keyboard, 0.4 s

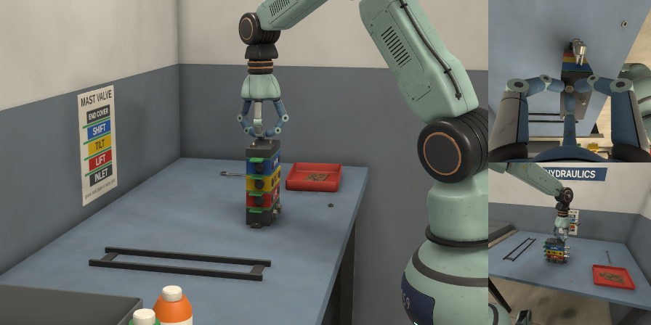R 41 320 1700, 2 100 -4, 78 -4 -63, 19, tips 0 -18 133, 15 8 132, -15 9 132. Base. Camera 505, 0 22 98, 100 0 0

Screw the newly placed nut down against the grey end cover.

> r1 k1 q48 j2
